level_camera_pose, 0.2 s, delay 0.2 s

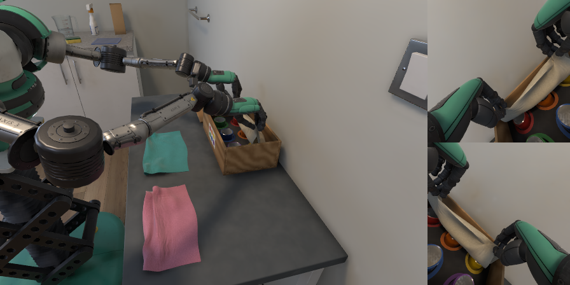R 132 396 674, 45 89 11, 80 -45 39, 0, tips 17 44 122, 21 60 126, 4 56 126, -13 50 121, -28 52 109. L 88 390 858, 46 88 12, -89 46 -1, 0, tips 15 -34 123, 25 -44 124, 5 -45 124, -13 -47 121, -28 -49 110. Base. Camera 1312, 1 56 83, 100 -2 0
R533599419545589511580455539000t500500500i500500500m500500500r500500500l500500500 L522597465546588512411546499000t500500500i500500500m500500500r500500500l500500500 B500500500

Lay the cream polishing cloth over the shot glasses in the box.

R527603417542590510581458540000t501515494i500485495m501492497 L517602463543590511410543498000t502481493i494509495m500504498
